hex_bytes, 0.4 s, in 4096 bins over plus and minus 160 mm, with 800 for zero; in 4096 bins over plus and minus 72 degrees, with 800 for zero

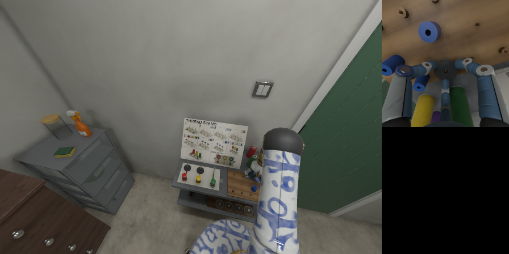R 396 760 411, -1 100 -1, -46 0 89, 42, tips 0 -28 146, 26 14 146, -25 15 146. Base. Camera 785, 0 65 76, 100 0 0

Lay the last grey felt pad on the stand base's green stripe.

90385C6928008007F3CF1800800800800800800800800800800800800
